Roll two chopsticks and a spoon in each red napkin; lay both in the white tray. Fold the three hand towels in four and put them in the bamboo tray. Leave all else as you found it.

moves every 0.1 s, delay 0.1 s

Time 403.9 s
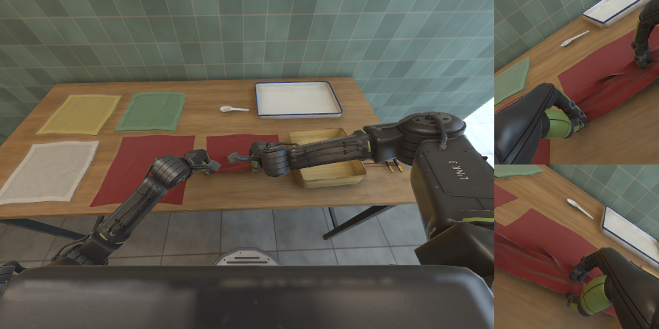C557 R510639338483599501498498600025t515526624i523563625m506570626r490542556l478542551e591567307 L469639334517598503503503400000t515456624i524454624m507450625r490457556l478458551e409616255 E500557

R501499500
hold
Ri499496499
hold
hold
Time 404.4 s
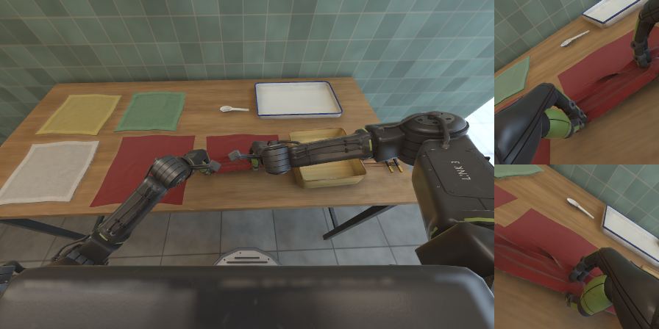C557 R510639338483598500498499600024t515527624i523561624m506571626r490543556l478542551e591567307 L469639334517598503503503400000t515456624i524454624m507450625r490457556l478458551e409616255 E500557

R501500499499500500500
hold
hold
hold
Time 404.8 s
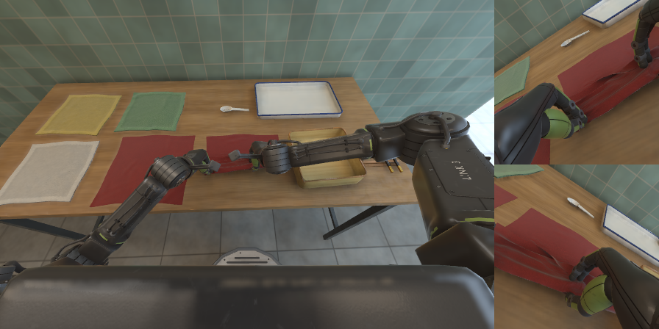C557 R510639338483598500498500600024t515527624i523561624m506571626r490543556l478542551e591567307 L469639334517598503503503400000t515456624i524454624m507450625r490457556l478458551e409616255 E500557

R501500500497500500500 L499500500496500499500
R501499501493500500500 L499498501493500499500
R501498501491500499500 L500497501492500499500
R500497501490500499500e497489504 L500495502492500499500
